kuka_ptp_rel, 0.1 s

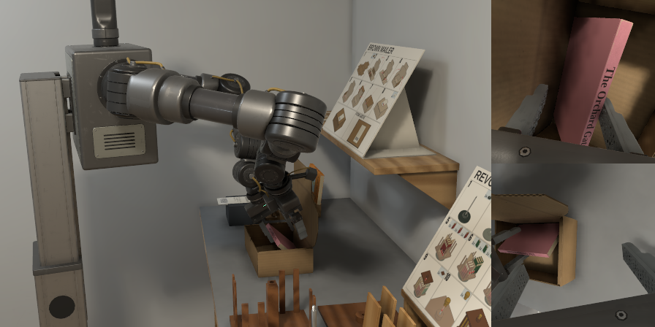R joints 83 49 -112 128 -36 -35 -32, 463 -188 196, 41 38 -83, 10 -92 -38, 110. L joints 80 0 -122 93 -54 -39 -98, 512 17 85, 45 -7 -89, -88 14 -46, 58. Torso joints 851. Base. Camera -111 -1597 711, 30 93 -23, 95 -31 -3

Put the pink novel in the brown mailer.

L: PTP_REL {A1 -0.49, A2 -0.13, A3 0.21, A4 -2.12, A5 0.32, A6 3.05, A7 -1.60}
L: GRIP(76.0)
